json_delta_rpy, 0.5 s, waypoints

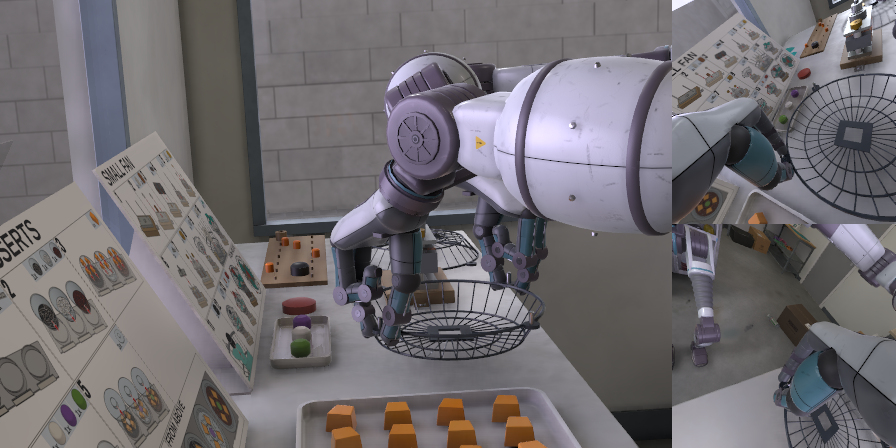R 550 140 77, 0 -1 -100, -71 70 0, 3, tips 21 40 153, 25 72 155, 9 55 84. L 718 310 77, 1 -1 -100, -72 69 -1, 2, tips 21 -43 153, 24 -76 154, 9 -54 84. Base. Camera 707 1263 386, 5 -98 -20, -100 -4 -5

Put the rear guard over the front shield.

{"right": {"position": {"x": 0.0, "y": 0.0, "z": 8.0}, "rotation": {"roll": -0.2, "pitch": 0.1, "yaw": -0.1}, "grip": 0.00, "thumb": {"thumb_x": 1.0, "thumb_y": 11.6, "thumb_z": -3.7}, "index": {"index_x": 1.7, "index_y": -11.9, "index_z": -3.8}, "middle": {"middle_x": 0.0, "middle_y": 0.5, "middle_z": -4.5}}, "left": {"position": {"x": 0.0, "y": 0.0, "z": 6.0}, "rotation": {"roll": 0.2, "pitch": -0.1, "yaw": 0.0}, "grip": 0.00, "thumb": {"thumb_x": 1.2, "thumb_y": -11.4, "thumb_z": -3.2}, "index": {"index_x": 1.3, "index_y": 10.6, "index_z": -3.1}, "middle": {"middle_x": 0.0, "middle_y": -1.1, "middle_z": -4.3}}, "base": {"forward": 0.0, "left": -0.2, "turn_left": 0.0}}
